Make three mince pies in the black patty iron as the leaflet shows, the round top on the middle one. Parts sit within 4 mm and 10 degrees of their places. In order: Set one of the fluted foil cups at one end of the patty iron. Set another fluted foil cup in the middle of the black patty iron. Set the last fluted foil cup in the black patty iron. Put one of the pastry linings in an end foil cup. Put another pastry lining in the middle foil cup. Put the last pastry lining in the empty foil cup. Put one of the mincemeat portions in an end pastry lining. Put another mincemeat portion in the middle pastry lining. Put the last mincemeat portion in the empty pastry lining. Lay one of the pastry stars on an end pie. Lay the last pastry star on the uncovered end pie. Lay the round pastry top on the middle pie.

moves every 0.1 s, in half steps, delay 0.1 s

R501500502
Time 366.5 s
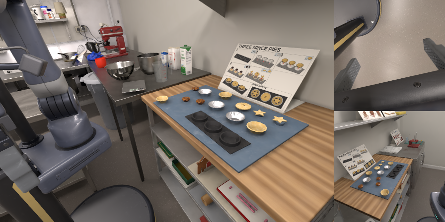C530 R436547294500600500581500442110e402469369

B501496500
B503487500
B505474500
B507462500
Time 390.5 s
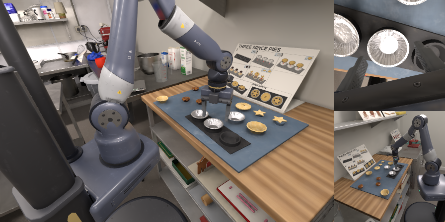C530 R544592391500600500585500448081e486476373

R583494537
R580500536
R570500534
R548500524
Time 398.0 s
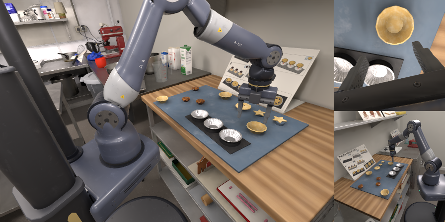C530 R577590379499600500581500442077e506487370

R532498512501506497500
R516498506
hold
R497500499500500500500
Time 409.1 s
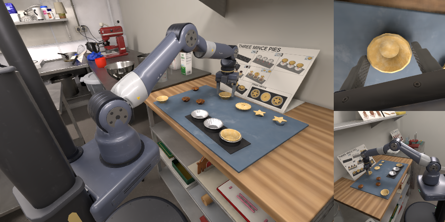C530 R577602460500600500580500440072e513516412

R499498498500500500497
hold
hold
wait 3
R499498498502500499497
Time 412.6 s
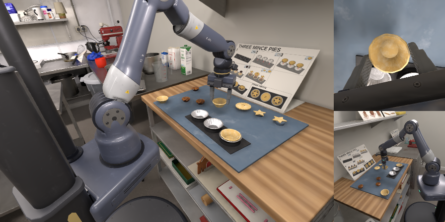C530 R553590413500600500580500440064e492481383

R456498408
R457498412
R463500424
R472500444
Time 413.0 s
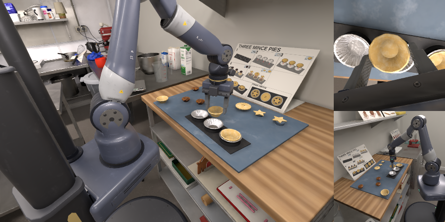C530 R544590395500600500580500440064e484475374

R482498466
R493498484
hold
hold
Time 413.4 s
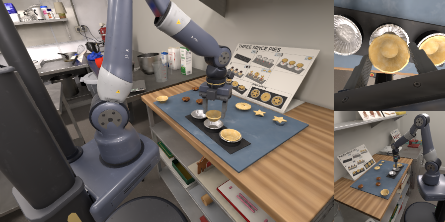C530 R541590390500600500580500440064e482474372

hold
R500512500
R500524500
R500534500
R500538500
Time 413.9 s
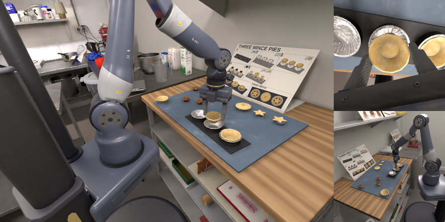C530 R541593390500600500580500440064e485475373

R499528498
R497516499
R500506500502500499500
R500504500500500500511
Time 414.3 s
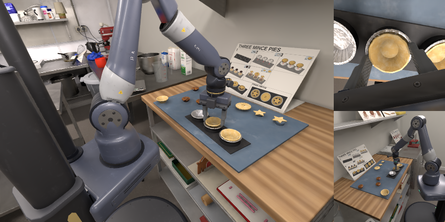C530 R541599390500600500580500440064e488477374

R499502498500500500500
hold
hold
hold
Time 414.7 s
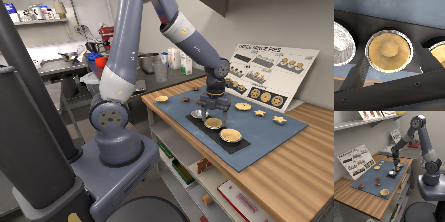C530 R541599390500600500580500440075e489477374

hold
R498490501
R498480501
R494464507
R488452517
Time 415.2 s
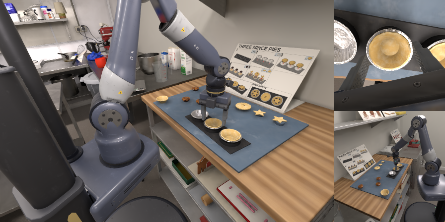C530 R541596390500600500580500440075e485475373

R467464539
R448482563
R439494578
R436498582
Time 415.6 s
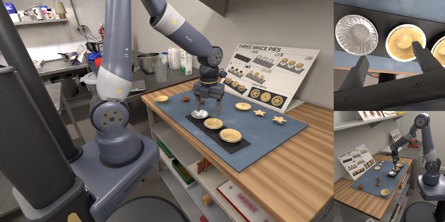C530 R533590401501600500580499440075e477473376

R435500580
R434500581
R437500579
R438500581
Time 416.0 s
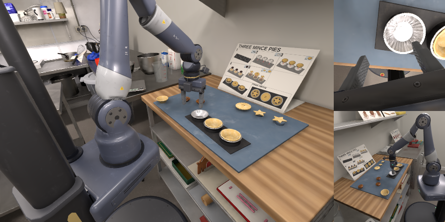C530 R519590419501600500580499440075e472472381

R437500579
R435500580
R436500582
R436500582
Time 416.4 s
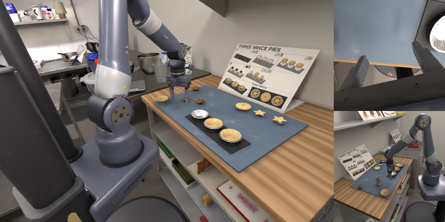C530 R508590435501600500580499440075e470473387

R437500579
R437498579
R441500573
R448500565
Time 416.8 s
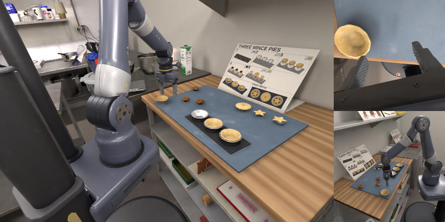C530 R492590455500600500580499440075e465477398

R463500548
R475498531
R489498514
hold
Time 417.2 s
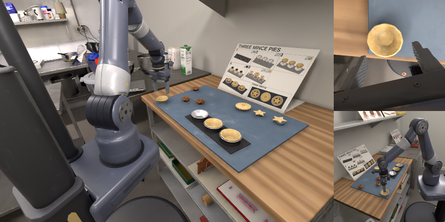C530 R485590464500600500580500440075e464478402

hold
hold
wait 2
R502500495
hold
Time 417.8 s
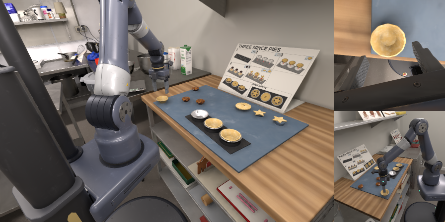C530 R485590464500600500580500440075e464478402

R501498497
hold
hold
R500510500
R501522502
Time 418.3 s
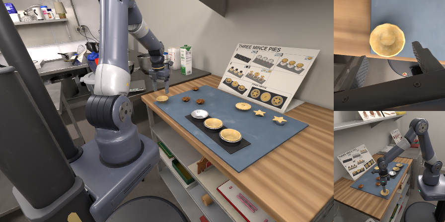C530 R485590464500600500580500440075e464478402

R502536504
R503546503
R503542501
R500526500
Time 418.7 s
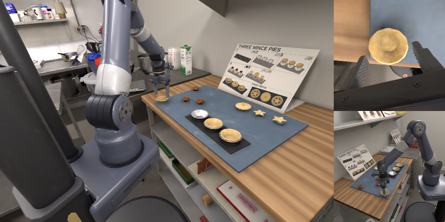C530 R486599465500600500580500440075e466482408

R499514498
R501508497
R501504497
hold
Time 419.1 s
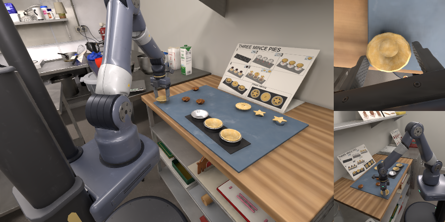C530 R486602465500600500580500440075e466483410

hold
R499498498500500500497
R499498498500500500496
hold
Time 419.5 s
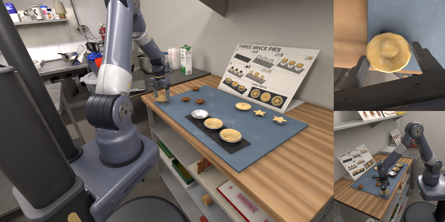C530 R486602465500600500580500440071e466483410

R501500497500500500497
hold
hold
hold
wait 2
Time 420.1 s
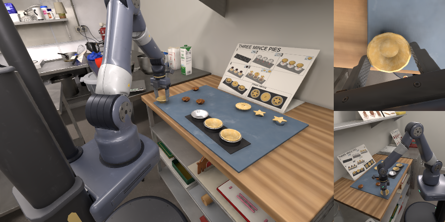C530 R486602465500600500580500440069e466483410

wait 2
R501498497500500500497
R501498497500500500496
R500498500500500500509
R500500500500500500497
hold
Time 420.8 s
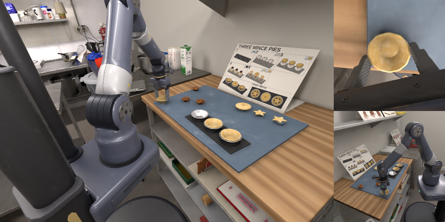C530 R486602465500600500580500440068e466483410

hold
R501498497500500500496
R501498497500500500509
R501498497500500500497
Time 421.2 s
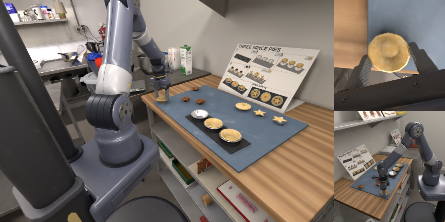C530 R486602465500600500580500440065e466483410

R499500498500500500496
R499500498500500500509
R499500498500500500497
hold
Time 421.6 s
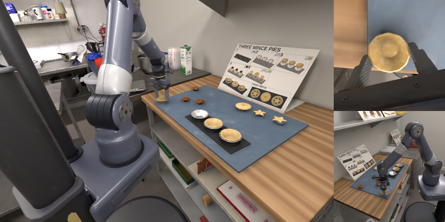C530 R486602465500600500580500440065e466483410

R499500498502500499496
R499500498502500499509
R499500498500500500497
R500500500500500500496
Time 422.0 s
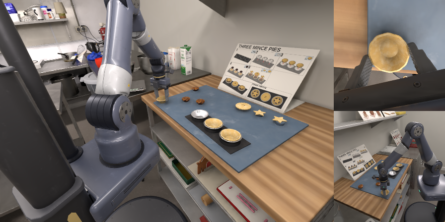C530 R485602465501600500580500440063e466483409

R502500499500500500509
R501500497500500500497
hold
R499498498500500500509
hold
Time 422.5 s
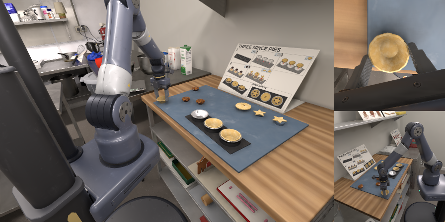C530 R485602465500600500580500440063e466483410

hold
R501496497
R501492497
R501488497
R502480499
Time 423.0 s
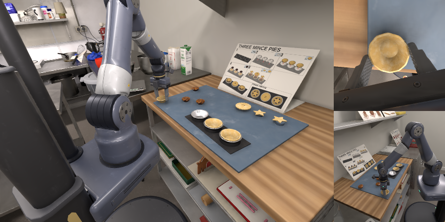C530 R485601465500600500580500440063e466482409

R503462497
R507448490
R528454465
R551468439
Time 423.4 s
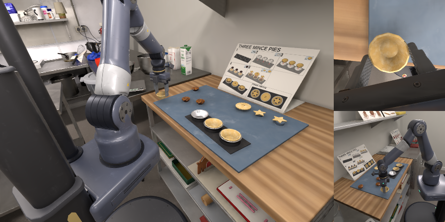C530 R488592462501600500580499440063e465479402

R566482424
R568492418
R570498417500500500500
R570500417
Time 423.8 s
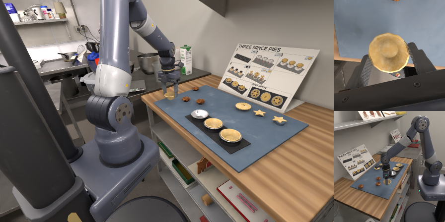C530 R502590445500600500580500440063e469475392

R569500420
R569500420
R570500417
R568500418
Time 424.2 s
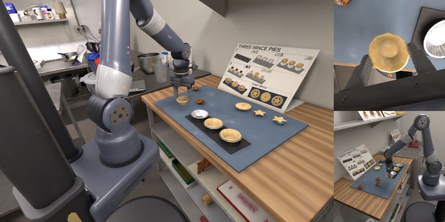C530 R517590427500600501580500440063e473473384

R564500424
R557500432
R541500450
R527498468
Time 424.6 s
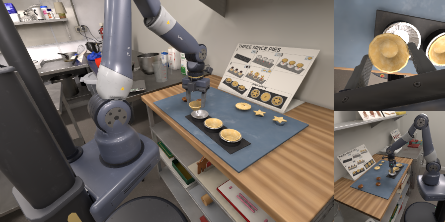C530 R529590413500600500580500440063e477474379

R513498485
hold
hold
hold
hold
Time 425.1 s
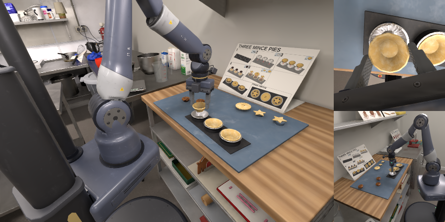C530 R531590411500600500580500440063e478474379

hold
hold
R500500500
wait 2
R500498500
R500500500
R500510500
R499522498
R499534498
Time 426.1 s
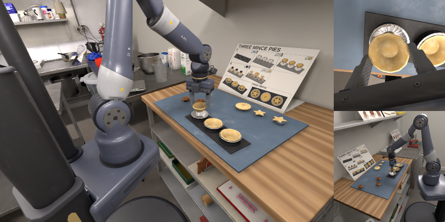C530 R531591411500600500580500440063e479474379

R500536500
R500528500
R499516498
R499508498
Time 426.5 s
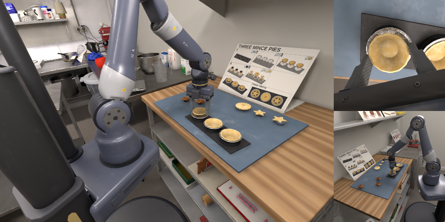C530 R531598411500600500580500440063e483476382

R499504498500500500513
hold
hold
hold
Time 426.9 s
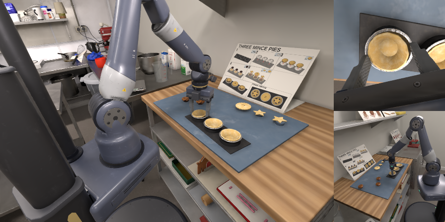C530 R531599411500600500580500440076e484477383

R500498500
hold
hold
R499490498
R500480500
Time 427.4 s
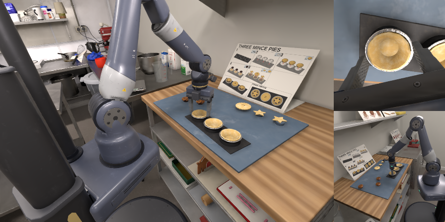C530 R531599411500600500580500440076e484477383

R498462510500502500500
R494452525
R486464557500502500500
R480484586501504502481
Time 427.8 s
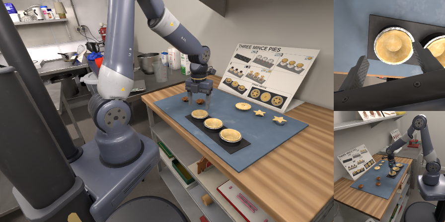C530 R530591415501600500579500439076e479474381

R477496603501506502500
R478500605500506500500
R477500607500504500500
R476500606500504500500
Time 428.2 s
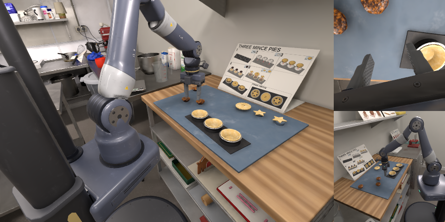C530 R525590441500600499577500436057e480478393

R477500599502506499500
R480500586502506499500
R485498564503504501500
R490498542503504501500
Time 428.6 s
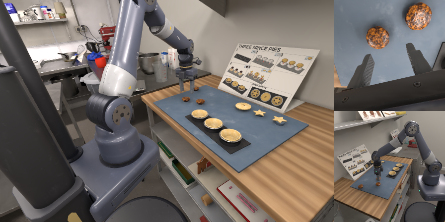C530 R521590459500600500574500433057e480483403

R496498520
hold
R501500497500500500500
hold
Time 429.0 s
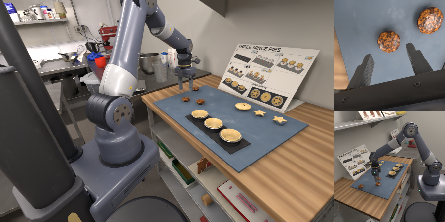C530 R520590462500600500573500432057e480484405

R499500498
R499508498
R500520500
R500538500
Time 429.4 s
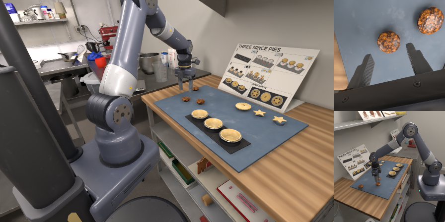C530 R520592462500600500573500432057e481485406

R500550500
R499548498
R499536498
R499524498
